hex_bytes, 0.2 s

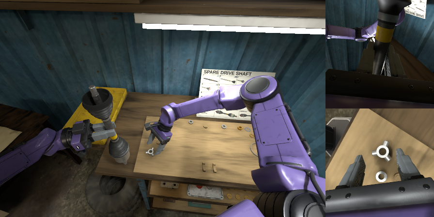R -44 647 377, -38 88 -28, -59 0 80, 62. L -185 423 319, 97 -1 25, -25 -1 97, 25. Base. Head -23 45. Camera 713, 0 71 71, 100 0 0

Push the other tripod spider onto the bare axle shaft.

7FC80E8F57EC7EF80E55E800800800800800800D86800800800800800
